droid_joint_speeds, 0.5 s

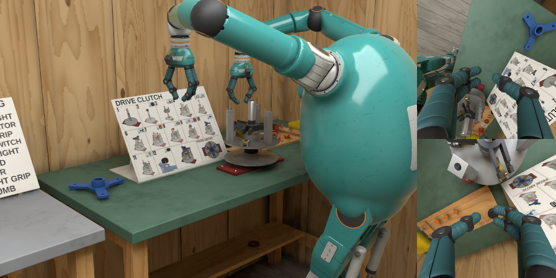R joints 113 45 -100 83 113 -75 -4, 514 -96 220, -1 0 -100, 52 85 0, 21, tips 0 -18 143, 12 20 145, -12 19 145. L joints 128 92 -109 109 -66 86 50, 402 349 314, 1 -1 -100, 97 24 1, 19, tips 0 19 145, 12 -17 147, -12 -17 147. Torso joints 480. Base. Camera -708 1471 604, 64 -72 -26, -75 -66 -1

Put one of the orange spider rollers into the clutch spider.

[-0.38, 0.28, -0.14, 0.03, -0.23, 0.30, -0.44, 0.74, 0.000, -0.003, 0.001, 0.000, 0.000, 0.000, 0.000, 0.002, 0.000, 0.00, 0.00, 0.00, 0.00, 0.00, 0.00, 0.00, 0.85, 0.000, 0.000, 0.000, 0.000, 0.000, 0.000, 0.000, 0.000, 0.000, 0.000, 0.000, 0.000, 0.000]
